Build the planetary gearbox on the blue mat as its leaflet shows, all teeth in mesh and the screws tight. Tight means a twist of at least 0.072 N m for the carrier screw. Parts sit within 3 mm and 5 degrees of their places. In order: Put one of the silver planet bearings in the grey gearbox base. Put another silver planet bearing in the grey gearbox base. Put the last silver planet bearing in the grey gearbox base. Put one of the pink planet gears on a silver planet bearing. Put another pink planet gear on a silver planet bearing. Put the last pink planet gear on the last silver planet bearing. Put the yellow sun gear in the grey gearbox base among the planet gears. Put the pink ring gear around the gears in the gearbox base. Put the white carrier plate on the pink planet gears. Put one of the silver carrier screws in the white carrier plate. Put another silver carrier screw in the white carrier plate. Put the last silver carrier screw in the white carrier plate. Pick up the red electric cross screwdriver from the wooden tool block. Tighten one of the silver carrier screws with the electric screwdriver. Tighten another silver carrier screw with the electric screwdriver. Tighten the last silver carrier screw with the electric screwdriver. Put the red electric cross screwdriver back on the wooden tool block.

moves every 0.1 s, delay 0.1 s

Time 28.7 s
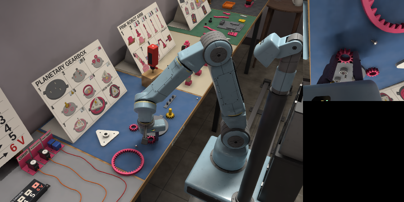C539 R490725463500600500401500483039e551619470

R503480505
R507480512
R512487522
R516496529
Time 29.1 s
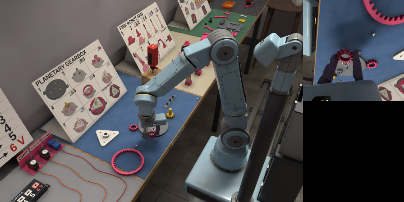C539 R492717466500600500401500483039e557617469

R514500525499499500500
R509500517
R504500509
R502500504
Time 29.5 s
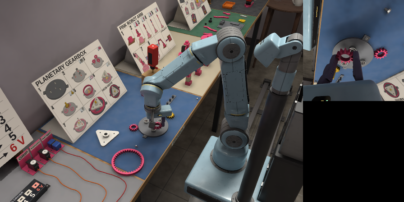C539 R498716476500600499402500482039e563616471

hold
hold
hold
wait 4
R490502498
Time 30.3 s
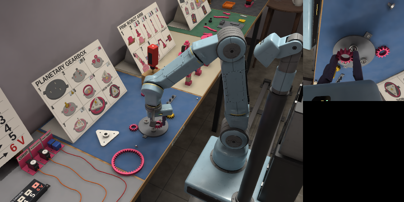C539 R498716477500600499402500482039e563616471

R482503497
R487506498
R497507499
R500507499
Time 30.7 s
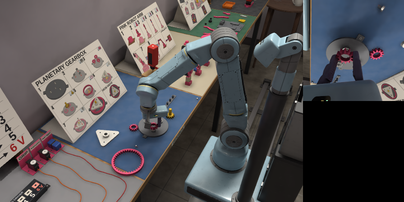C539 R493718476500600499402500482039e558617472

R500507499
R500506500
R500506501
R500508500
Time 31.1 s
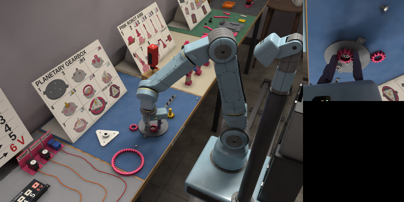C539 R493721476500600499402500482039e556618472

R500509500
R500505500
hold
hold
R500502500501500500510
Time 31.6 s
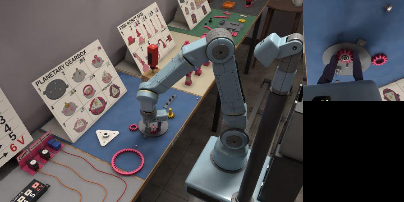C539 R493723476500600499402500482039e555618473

R500502500501500500508
hold
hold
R499499500
R498497500
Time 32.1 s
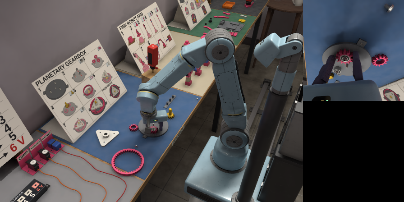C539 R493724476500600500402500482047e554618473

R499492500
R500486500
R498483500
R495484500500498500500
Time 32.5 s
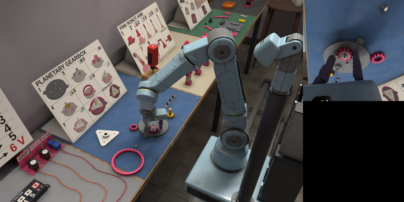C539 R493720476500600500402500482047e556618472

R494489501500492500500
R492495501500485500500
R490499501500477500507
R487500501500469500500
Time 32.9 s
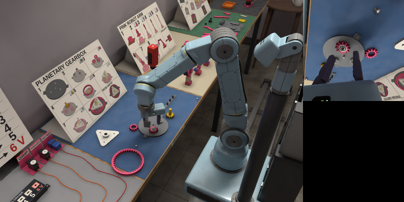C539 R490715476500600500404500471047e557618472

R485500501500465500500
R484500501500463500500
R485500501500463500500
R485500501500463500500
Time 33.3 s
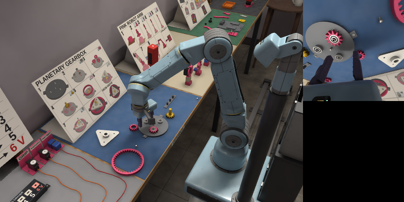C539 R484715477500600500431500428054e552619475

R485500501500465501500e489505511
R487500501500469501500
R490500502500476500500
R493500500500486500500
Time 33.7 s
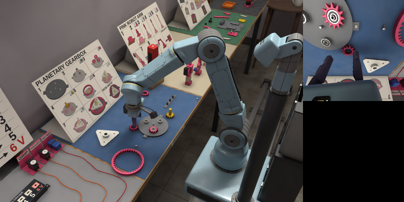C539 R478715477500600500477500403054e547621479

R497500500500493500500
R499500500500496501500
hold
R500500500500500500500
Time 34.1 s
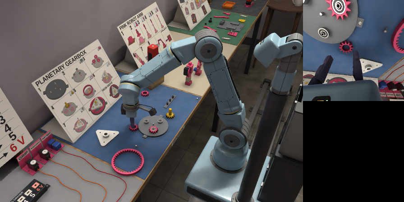C539 R476715478500600500492500400054e546622480

hold
hold
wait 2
R500505500
R500511500
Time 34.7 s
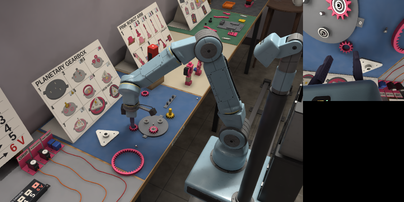C539 R476715478500600500492500400054e546622480

R500516500
R500519500
R500517500
R500512500
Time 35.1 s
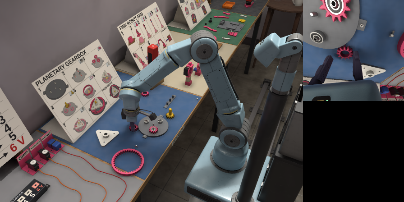C539 R476723478500600500492500400054e542624481

R500507500
hold
hold
R500499501500500500460
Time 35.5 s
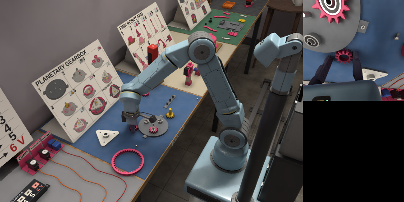C539 R476725478500600500492500400054e541625482

R500500501500500500460
R500500500500500500460
R500500500500500500460
R500500500500500500490
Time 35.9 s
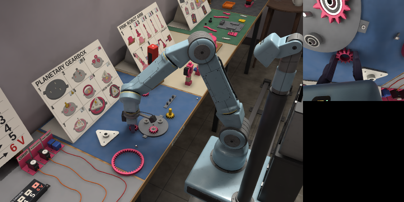C539 R476725478500600500492500400040e541625482

R500500500500500500490
R500500500500500500490
hold
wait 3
R500494500
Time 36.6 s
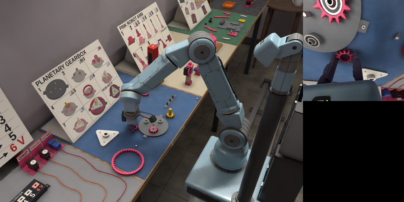C539 R476725478500600500492500400039e541625482

R502488501500501500500
R507485504500505500500
R514485509500509500500
R522488514500513500500
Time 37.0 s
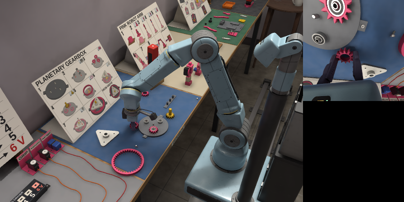C539 R477721479500600500489500401039e544623481

R526491517500516500500
R521494514500513500500
R513496509500508500500
R506499505500504499500
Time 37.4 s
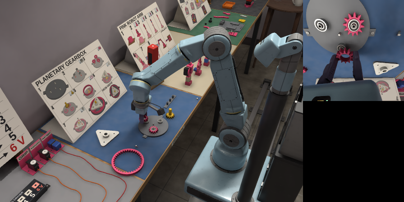C539 R487716485499600500469499405039e554619478

R503499502500502500500
hold
hold
hold
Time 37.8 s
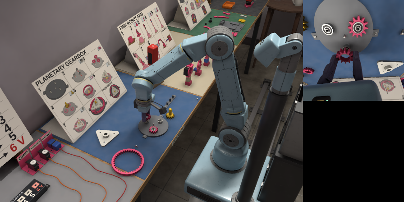C539 R489716486499600500465500406039e556618478

hold
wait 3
R500504500
R500507500
R500506500
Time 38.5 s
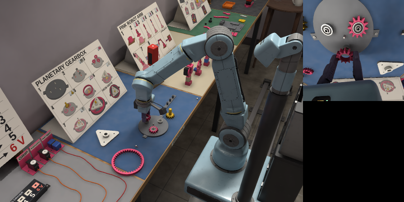C539 R488717486499600500465500406039e555619478

R500504500
R500505500
R500506500
R500506500
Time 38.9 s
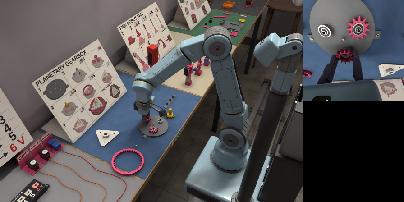C539 R488719486499600500465500406039e554619479

R500507500
R500508500
R500510500
R500505500
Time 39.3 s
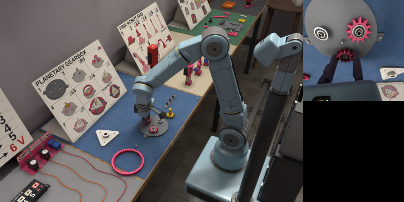C539 R488723486499600500465500406039e552620480

hold
R500502500
hold
R500502500500500500510
R500502500500500500508
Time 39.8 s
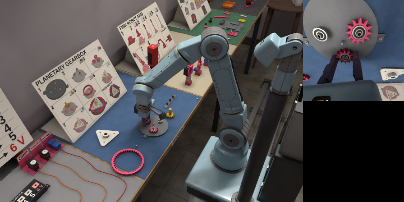C539 R488723486499600500465500406039e551620480

hold
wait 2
R500498499
R500495498
R499488499
